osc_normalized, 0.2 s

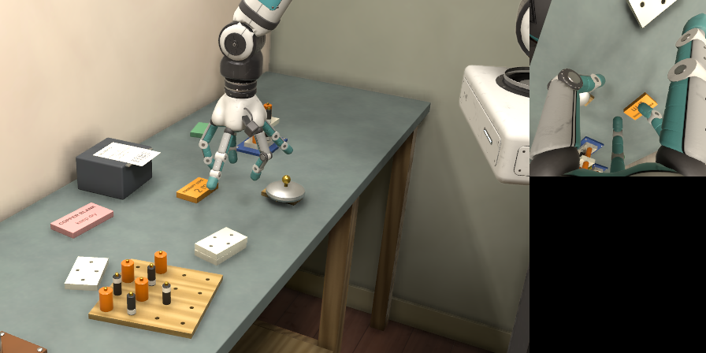R 556 -136 97, 0 -1 -100, 81 -58 1, 71, tips 0 -43 147, 111 -36 131, 25 35 147, -26 35 147, -111 -36 131. Camera 437 1116 673, 5 -90 -43, -100 -8 5

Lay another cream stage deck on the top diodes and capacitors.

[0.025, 0.291, -0.044, 0.005, 0.001, 0.007, 0.11, 0.000, 0.000, 0.000, 0.000, 0.000, 0.000, 0.000, 0.000, 0.000, 0.000, 0.000, 0.000, 0.000, 0.000, 0.000]
